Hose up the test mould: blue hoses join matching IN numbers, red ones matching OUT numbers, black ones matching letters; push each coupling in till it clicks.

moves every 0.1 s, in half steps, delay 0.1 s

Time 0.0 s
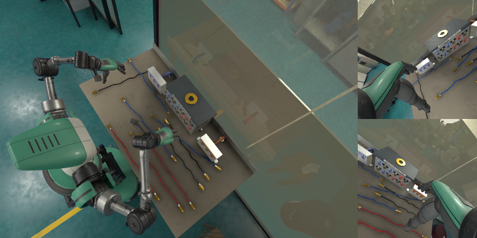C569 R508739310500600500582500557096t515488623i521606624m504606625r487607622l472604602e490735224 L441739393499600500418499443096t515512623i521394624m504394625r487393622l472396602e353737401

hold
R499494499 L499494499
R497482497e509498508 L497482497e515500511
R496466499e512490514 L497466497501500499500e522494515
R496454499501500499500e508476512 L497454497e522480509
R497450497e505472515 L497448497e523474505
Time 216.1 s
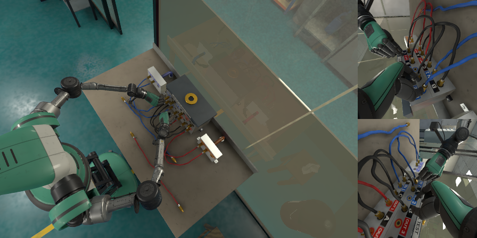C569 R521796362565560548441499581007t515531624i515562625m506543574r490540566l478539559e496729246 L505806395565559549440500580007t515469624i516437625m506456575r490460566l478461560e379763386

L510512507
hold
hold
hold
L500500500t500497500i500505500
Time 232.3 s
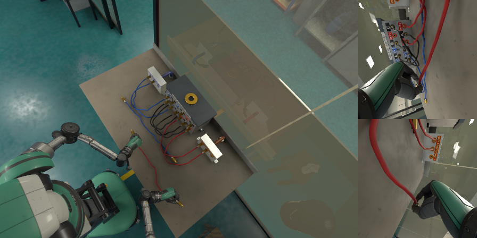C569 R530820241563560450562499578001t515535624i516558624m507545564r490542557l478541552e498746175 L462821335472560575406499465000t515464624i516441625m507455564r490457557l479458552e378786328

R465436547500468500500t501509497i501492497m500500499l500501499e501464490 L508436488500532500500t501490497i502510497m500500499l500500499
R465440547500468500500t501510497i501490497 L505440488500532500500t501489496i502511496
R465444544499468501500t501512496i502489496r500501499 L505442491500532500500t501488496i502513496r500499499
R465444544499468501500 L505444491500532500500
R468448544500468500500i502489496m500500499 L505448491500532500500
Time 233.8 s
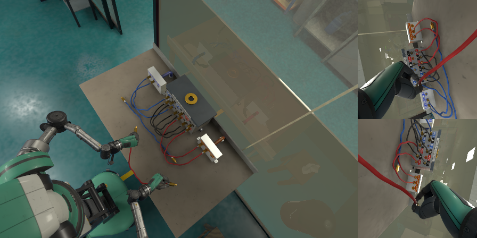C569 R516796262579560485518500598000t515536624i516557624m507545563r490543556l478542551e497733170 L466796331509560580401499512000t516463624i516442625m507455563r490457556l478458551e365773339

B507498500
B515494500
B524490500
B531487500
B535485501
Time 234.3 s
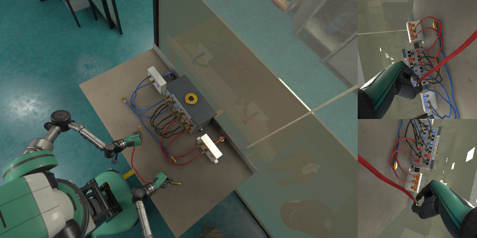C569 R524795264579560485519500598000t515536624i516557624m507545563r490543556l478542551e503733172 L473796333510559580401500512000t516463624i516442625m507455563r490457556l478458551e371773340

B536485501
B534486500
B529487500
B522490500
B515494500
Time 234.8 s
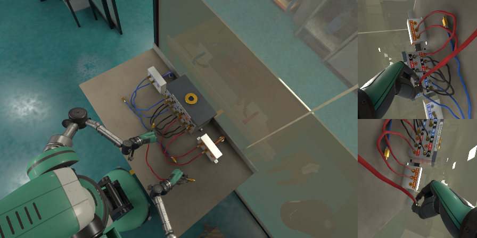C569 R544796269579560485518500598000t515536624i516557624m507545563r490543556l478542551e523733176 L493796337509560580401499512000t516463624i516442625m507455563r490457556l478458551e391773345

hold
hold
hold
hold
hold
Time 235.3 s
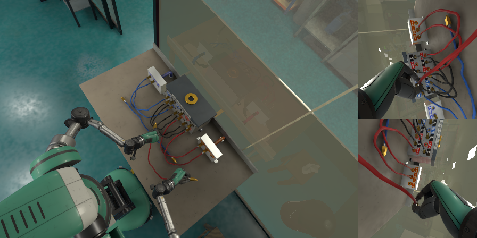C569 R545795269579560485518500598000t515536624i516557624m507545563r490543556l478542551e527733177 L495796338509560580401499512000t516463624i516442625m507455563r490457556l478458551e395773346

hold
hold
hold
hold
hold
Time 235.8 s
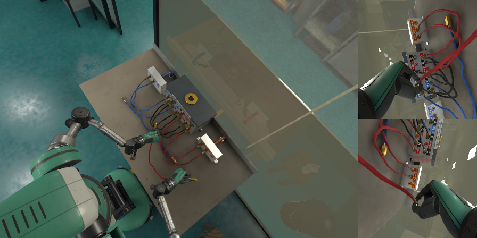C569 R546796269579560485518500598000t515536624i516557624m507545563r490543556l478542551e527733177 L496796338509560580401499512000t516463624i516442625m507455563r490457556l478458551e395773346

hold
hold
R493498507500494500500 L500502497500506500500
R485498516500486500500 L500504494500512500500
R474496528500478500500 L501506493500522500500
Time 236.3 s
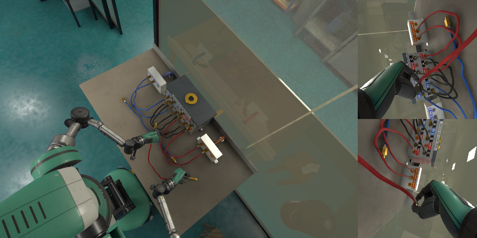C569 R545796270579560488515500599000t515536624i516557624m507545563r490543556l478542551e527733177 L496797337512560579401499515000t516463624i516442625m507455563r490457556l478458551e394772346

R466496537500470500500 L502508491500530500500
R464496543500466500500 L504510490500534500500
R465496544501464501500e499494507 L505510491500536500500
R468496544501464501500e499490510 L508508494500536500500
R468496544500466500500 L510506495500534500500
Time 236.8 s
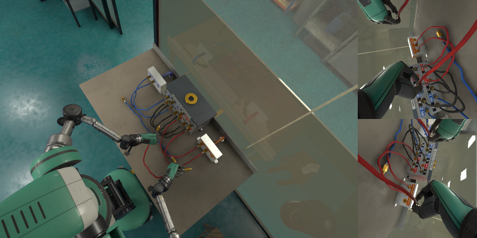C569 R537795282579560511486500599000t515536624i516557624m507545563r490543556l478542551e527732178 L498799335534559573410499543000t516463624i516442625m507455563r490457556l478458551e385768348

R471496547500466500500 L511506497500534500500
R477494549501466501500 L513502498500534500500
R480496552500464503500 L518500501499534501500
R487496556500464500500 L526498507497534500500
R503496565500468500500 L541504521499532499500
